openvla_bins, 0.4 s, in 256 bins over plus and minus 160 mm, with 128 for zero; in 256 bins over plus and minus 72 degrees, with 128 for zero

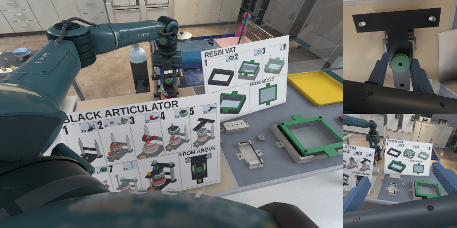R 376 109 97, -24 -58 78, 89 -45 -6, 110. L -13 -145 702, 0 68 74, 100 6 -6, 37. Base. Head 33 47. Camera 1410, 0 -68 -74

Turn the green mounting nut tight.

128 128 128 128 128 128 255 128 128 127 128 75 70 87 128 128 128 128 128
